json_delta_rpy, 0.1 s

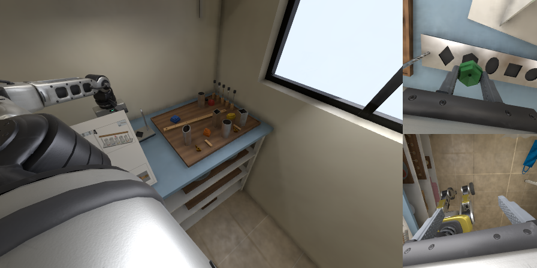R 250 -205 405, 0 0 -100, 0 -100 0, 110. L 212 670 105, 0 0 -100, -99 11 0, 43. Base. Head 43 44. Camera 100 56 540, 53 49 -69, 68 -73 0

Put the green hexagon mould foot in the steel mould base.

{"left": {"position": {"x": 0.1, "y": -0.1, "z": -11.1}, "grip": 0.29}}
